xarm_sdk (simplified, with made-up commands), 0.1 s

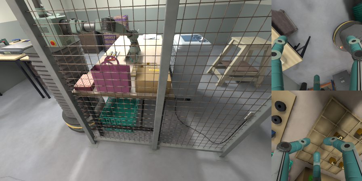R 159 -693 92, 0 0 -100, 7 -100 0, 37, tips 0 -26 147, 23 13 147, -23 14 146. L 468 413 270, 0 0 -100, 0 -100 0, 142, tips 0 82 147, 71 -41 147, -71 -41 147. Base. Camera -905 -906 579, 76 16 -63, 17 -98 -5
right.set_servo_cartesian([158.7, -692.8, 92.3, 180.0, 0.1, 4.3])
right.set_gripper_position(223)
right.move_thumb(0.0, -26.4, 146.8)
right.move_index(23.2, 13.1, 146.7)
right.move_middle(-23.2, 13.5, 146.4)
left.set_servo_cartesian([467.5, 413.0, 269.7, -179.8, 0.2, -0.1])
left.set_gripper_position(850)
left.move_thumb(0.0, 82.0, 146.6)
left.move_index(71.1, -41.1, 146.5)
left.move_middle(-71.1, -41.0, 146.5)
base.move(0.0, 0.0, 0.0)

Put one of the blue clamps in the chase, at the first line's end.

right.set_servo_cartesian([158.6, -695.0, 90.5, 180.1, 0.1, 4.3])
right.set_gripper_position(224)
right.move_thumb(0.0, -26.6, 146.8)
right.move_index(23.4, 13.7, 146.6)
right.move_middle(-23.1, 13.3, 146.3)
left.set_servo_cartesian([467.6, 410.6, 270.7, -179.7, 0.2, -0.1])
base.move(-0.9, 15.9, 0.0)
